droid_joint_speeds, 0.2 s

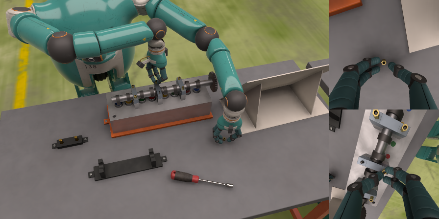R joints 118 9 -77 79 104 -86 -102, 340 180 173, 0 -1 -100, -96 -29 0, 0, tips 0 -9 145, 12 10 147, -12 4 145. L joints 77 50 -60 49 -99 85 77, 608 356 16, 0 0 -100, 45 89 0, 17, tips 0 18 145, 12 -16 146, -12 -16 146. Torso joints 471. Base. Camera 1097 -94 991, -58 23 -78, 38 92 -1

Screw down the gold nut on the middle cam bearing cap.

[0.00, 0.00, 0.00, 0.00, 0.00, 0.00, 0.03, 1.00, 0.000, 0.000, 0.000, 0.000, -0.005, -0.001, 0.000, 0.000, 0.000, 0.00, 0.00, 0.00, 0.00, 0.00, 0.00, 0.00, 0.87, 0.000, 0.000, 0.000, 0.000, 0.000, 0.000, 0.000, 0.000, 0.000, 0.000, 0.000, 0.000, 0.00]
